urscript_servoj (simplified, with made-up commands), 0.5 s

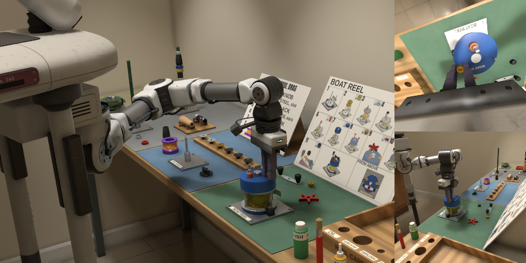R joints -27 95 80 110 82 98 113, 644 -216 118, 0 1 -100, 30 96 1, 16. Torso joints 594. Camera -443 -1269 744, 60 74 -31, 76 -65 -8
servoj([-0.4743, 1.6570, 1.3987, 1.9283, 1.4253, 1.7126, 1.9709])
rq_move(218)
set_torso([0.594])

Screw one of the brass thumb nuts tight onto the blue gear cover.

servoj([-0.4749, 1.6556, 1.3982, 1.9276, 1.4258, 1.7144, 2.5742])
rq_move(255)
